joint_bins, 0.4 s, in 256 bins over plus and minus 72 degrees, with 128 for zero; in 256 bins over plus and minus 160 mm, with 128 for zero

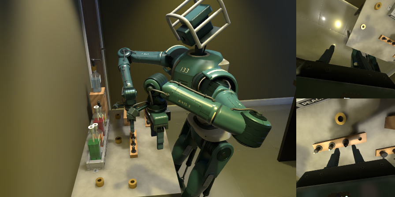R joints 94 32 -117 118 81 -66 98, 354 -104 95, 0 0 -100, -17 -99 0, 38. L joints 116 80 -93 122 106 -106 44, 337 344 327, 0 0 -100, 0 -100 0, 68. Torso joints 439. Base. Camera 516 990 821, -21 -87 -45, -97 25 -3

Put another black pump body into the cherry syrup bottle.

119 126 124 122 118 133 129 89 128 128 128 128 128 128 128 157 128 128 128 128
